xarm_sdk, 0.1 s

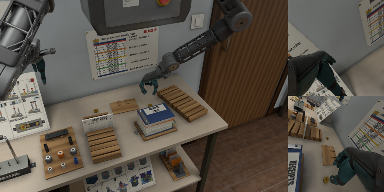R 200 -151 109, -2 0 -100, 66 75 -2, 34, tips 15 22 124, 24 71 125, 6 71 125, -10 40 66. L 284 347 295, 0 0 -100, -100 0 0, 96, tips 15 12 123, 21 -106 124, 4 -106 125, -13 -107 122. Base. Camera -777 295 915, 73 -31 -61, -39 -92 0
right.set_servo_cartesian([199.8, -151.4, 109.5, -178.9, -0.9, 138.7])
right.set_gripper_position(300)
right.move_thumb(15.2, 22.5, 124.1)
right.move_index(23.6, 71.5, 125.3)
right.move_middle(6.5, 71.2, 124.9)
right.move_ring(-9.8, 40.5, 65.6)
left.set_servo_cartesian([284.2, 347.2, 295.2, -180.0, 0.0, -90.0])
left.set_gripper_position(850)
left.move_thumb(15.1, 12.0, 123.1)
left.move_index(21.1, -105.7, 124.2)
left.move_middle(4.0, -106.2, 125.3)
left.move_ring(-12.5, -106.9, 121.5)
base.move(0.0, 0.0, 0.0)

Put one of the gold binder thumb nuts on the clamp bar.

right.set_servo_cartesian([206.9, -154.6, 64.4, -179.9, -0.1, 136.5])
right.set_gripper_position(308)
right.move_thumb(15.2, 21.7, 124.0)
right.move_index(23.6, 72.4, 125.3)
right.move_middle(6.5, 72.1, 124.9)
left.set_servo_cartesian([283.6, 347.4, 295.4, -180.0, 0.0, -90.0])
base.move(0.0, 0.1, 0.0)
